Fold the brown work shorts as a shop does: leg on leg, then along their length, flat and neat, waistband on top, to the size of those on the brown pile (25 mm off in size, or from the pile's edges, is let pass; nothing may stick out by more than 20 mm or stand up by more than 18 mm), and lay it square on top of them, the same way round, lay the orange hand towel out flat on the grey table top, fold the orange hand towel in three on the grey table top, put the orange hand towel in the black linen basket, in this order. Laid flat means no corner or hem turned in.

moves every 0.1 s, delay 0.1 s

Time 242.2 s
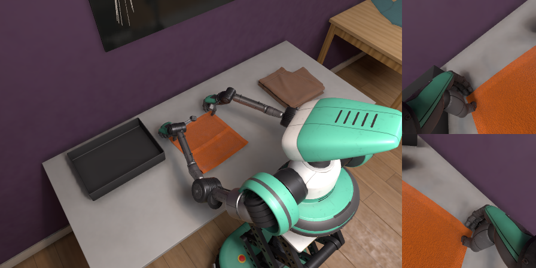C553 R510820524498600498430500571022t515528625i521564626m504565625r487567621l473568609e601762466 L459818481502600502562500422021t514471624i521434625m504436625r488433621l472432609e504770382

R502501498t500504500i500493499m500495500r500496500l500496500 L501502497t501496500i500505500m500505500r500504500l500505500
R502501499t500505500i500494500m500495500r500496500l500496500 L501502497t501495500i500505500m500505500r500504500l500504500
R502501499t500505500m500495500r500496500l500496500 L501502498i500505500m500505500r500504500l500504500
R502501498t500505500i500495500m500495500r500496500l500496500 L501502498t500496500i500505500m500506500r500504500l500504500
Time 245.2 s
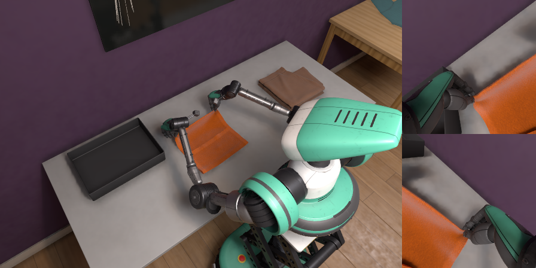C553 R516803517501600494430505571000t515541625i522552626m503550625r487547621l472549609e612765469 L464802474506600499562496422000t514459625i523446627m504451626r488453621l473451609e501772376

R514486485502500501500e521505504 L513485486501500501500
R515486483503499503500 L514485484503500503500
R517487481503499503500 L515486482503500503500
R517487481503500503500 L516486481503500503500
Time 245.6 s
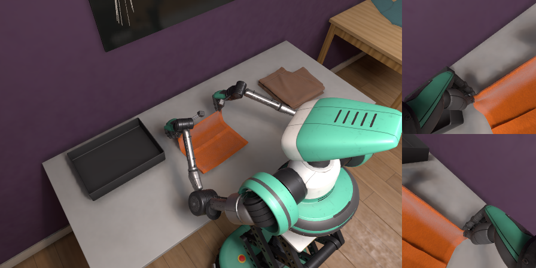C553 R522798510498600497430500571000t515541625i522552626m503550625r487547621l472549609e621768470 L470796468503600502562500422000t514459625i523446627m504451626r488453621l473451609e501776369

R518489480503500503500 L516488480504500503500
R518492480504500503500 L517491480504500503500e500508476
R518496480504500503500 L517495480504500503500
R518499480504500503500 L517499480504500504500
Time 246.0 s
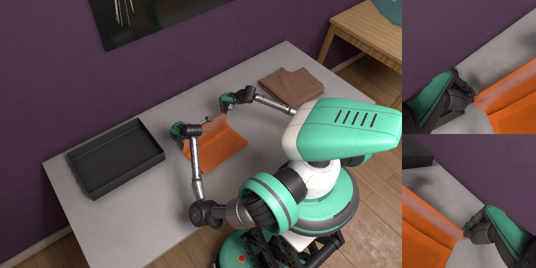C553 R528793503493600502430494571000t515541625i522552626m503550625r487547621l472549609e629770469 L476791461499600507562507422000t514459625i523446627m504451627r488453621l473451609e501779362

R518503480505500504500 L517503480504500504500
R518506480505500505500 L517506480505500504500
R518509481505500505500 L516509480505500505500
R518511481505500504500 L516510481505500505500
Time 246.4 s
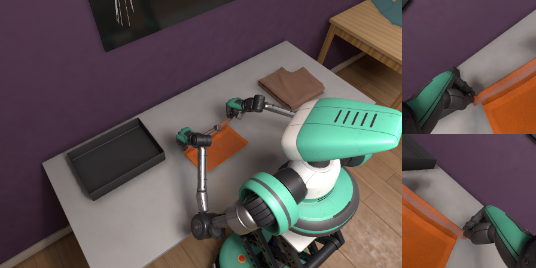C553 R535794495487599509431484570000t515541625i522552626m503550625r487547621l472549609e640774466 L483792453493599514562515423000t514459625i523446627m504451626r488453621l473451609e504783350

R516512482505500504500 L515511482505500504500
R514512483505500504500 L514512484505500504500
R513513485504500503500 L513513485504500504500
R513514486503500502500 L512514487503500503500
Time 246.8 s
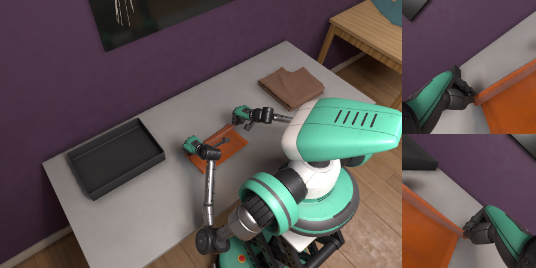C553 R542798488481597517432475569000t515541625i522552626m503550625r487547621l472549609e651776461 L489796446486597521560525424000t514458625i523446627m504452626r488453621l473451609e508786337

R512516488502500502500 L510516488502500502500
R510517489502500502500e516500492 L509517489502500502500
R508517491502500502500 L508516490
R507516492 L506515492501500501500i495530485
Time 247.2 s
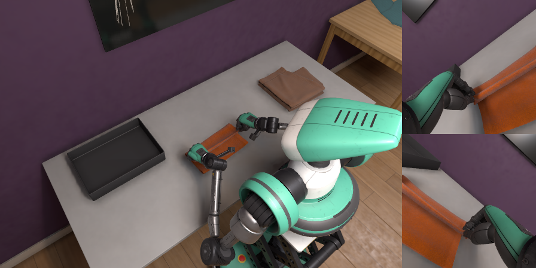C553 R547806482477595521433469568000t515541625i522552626m503550625r487547621l472549609e660777456 L494804441482595526559531425000t514458624i523446627m504452626r488453621l473451609e514787327

R506515495 L505515494
R505514496 L504515495
R503513497 L503513496499500499500
R502511497499500499500 L502511497
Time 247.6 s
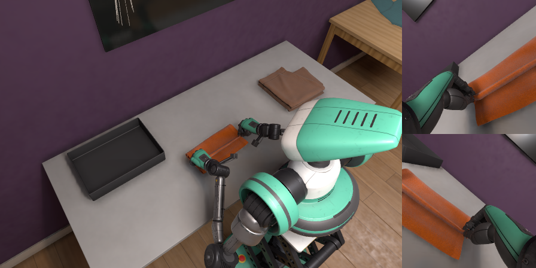C553 R549811480477595521433468567000t515541625i522552626m503550625r487547621l472549609e662777454 L496809439482595526559532426000t514458624i523446627m504452626r488453621l473451609e516787324

R502507498 L501507498
hold
hold
R500500501
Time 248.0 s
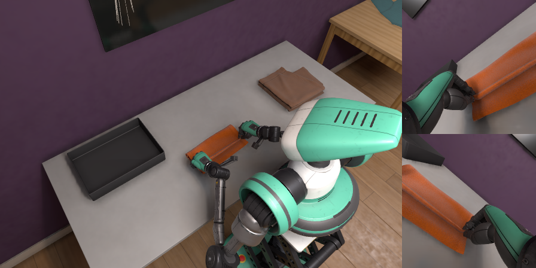C553 R550814479477595520433470568000t515541625i522552626m503550625r487547621l472549609e663778453 L496812438483595526559531425000t514458624i523446627m504452626r488453621l473451609e517787323

Rt507543474 Lt507458474i495529486
Rt504531484i498483492m502496497r499506501l499506501 Lt505470484i497518492m500504495r499494501l498494501
Rt501503497i499504499m501511500r500514501l498515502 L500499500t502498496i498498498m499487500r499485501l498486501
R500499500t501483500i500518500m501517501r500523501l500521501 Lt501520500i499484499m499474502r499475502l499479501
Rt501477500i502519500m501515500r500516500 L500499500499500500500t501528502i496484499m500481501r500484500l501481499
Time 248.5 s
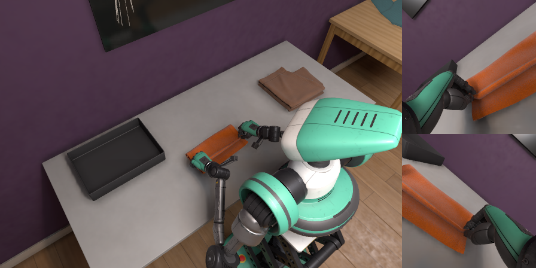C553 R550814479477595520433470568000t514542624i520555627m503553625r487553622l471556610e663778453 L496812438483595526559531425000t514454622i526445627m504451624r487447622l471445610e517787323

Rt500478500i501517498m501514500r501509499l501508499 L499499500t501525502i497483498m500487500r501491499l503491499
R500499500t500491500i500506499m500507500r500506499l501506499 Lt500509500i498493499r501496499l501494499
Rt500499500 L500499500t500501500i499498500m500497500
R500498500r500503500
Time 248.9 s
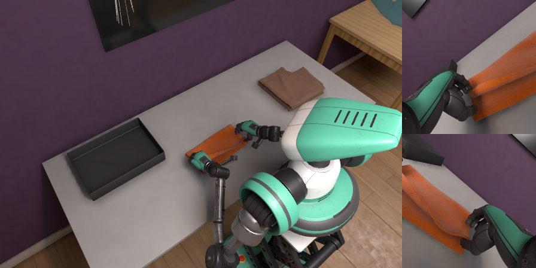C553 R550814479477595520433470568038t515520624i521574625m504572625r488570622l472572610e663778453 L496812438483595525559530425038t515481624i521426625m504429626r487429622l473428609e516787323

R500499500499500499500i500499500 L501499500500500499500
R500499500 L500499500t500499500i500501500
hold
L500499500
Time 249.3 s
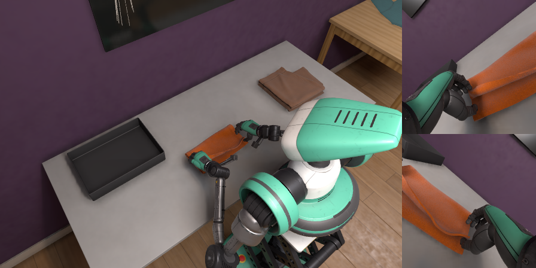C553 R550814479478596520433471568037t515521624i521573625m504572625r487573622l472575609e663778453 L496812438483595525559530425036t515479624i521427625m504428625r487428622l472425609e516787323

R500499500 L500499500
R500498499 L500499500499500500500
R502498498 L502498498
R504498496499500499500 L504497495
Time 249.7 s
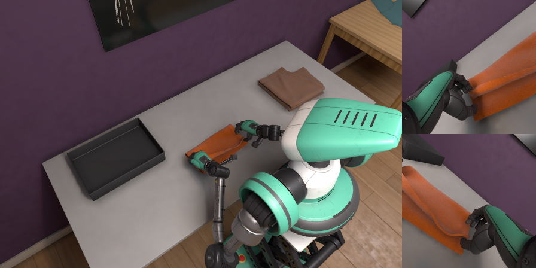C553 R550813479478596519433471568036t515521624i521573625m504572625r488573622l472575609e663778453 L496811438483596524559529425036t515479624i521427625m504428625r487427622l472425609e516787323

R506496494 L505496493499500499500
R506494492 L506495493
R505494493499500499500 L506494494499500499500e497497497
R504493494 L506492495
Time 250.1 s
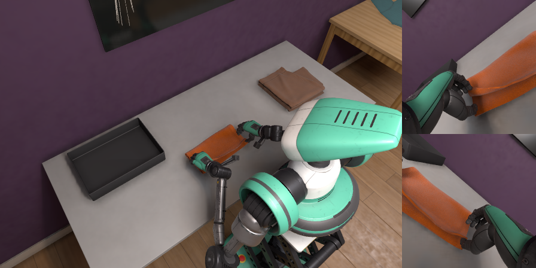C553 R552812477479596518432472568036t515521624i521573625m504572625r488573622l472575609e664777453 L498809435484596523559528425036t515479624i521427625m504428625r487427622l472425609e516786322

R503491494 L506492497499500499500
R502491494499500499500 L506491498
R500491495 L505492499
R499492496 L504492500
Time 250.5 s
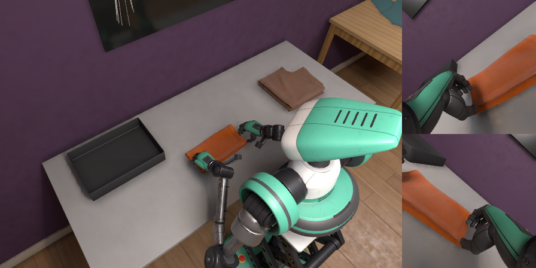C553 R553808474480597517432474569036t515521624i521573625m504572625r488573622l472575609e664776454 L501806434485596522560527424036t515479624i521427625m504428625r487427622l472425609e516786322

R499495498
L501498500
hold
hold
R497500503499500499500t500505500i500495500m500495500r500495500l500495500 L497500503498500499500t500495500i500505500m500505500r500506500l500505500
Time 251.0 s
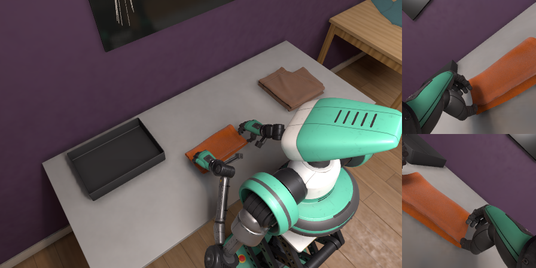C553 R553807473480597517432474569036t515521624i521573625m504572625r488573622l472575609e664776454 L502805434485596522560526424036t515479624i521427625m504428625r487427622l472425609e516786322

R494500506498500498500t500510500i500490500l500490500 L494500507497500498500t500490500i500510500
R492500510497500497500i500493500m500495500r500495500l500495500 L491501510497500497500i500505500m500505500r500506500l500505500
R490501511496500497500t500503500i500495500m500495500r500495500l500495500 L491501512497500497500t500497500i500505500m500505500r500505500l500505500
R490501511496500497500t500499500i500499500m500499500r500495500 L490502512496500497500t500501500i500501500m500501500l500505500
